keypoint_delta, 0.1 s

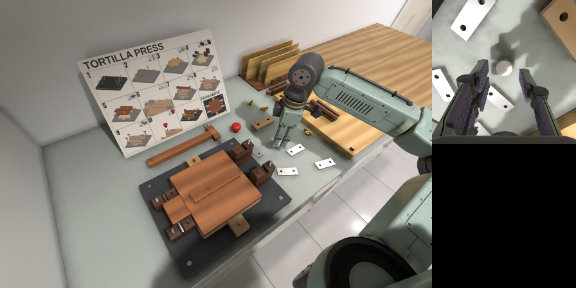R 228 520 457, 1 100 0, 20 0 98, 42. Base. Camera 1444, 2 78 63, 100 -3 0

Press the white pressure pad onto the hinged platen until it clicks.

R500517500500500500500500500 B500500500
